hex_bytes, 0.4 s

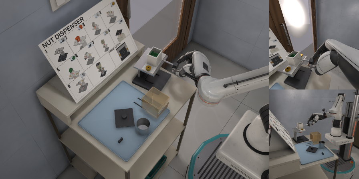R 189 962 835, -49 71 49, 48 -25 84, 15, tips 22 41 176, 22 90 178, 10 64 89, -15 61 79, -31 60 72. Camera 1138, 0 81 59, 100 0 0

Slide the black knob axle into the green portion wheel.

824804825800800800FFF800800800800800800800800800800800800800800800
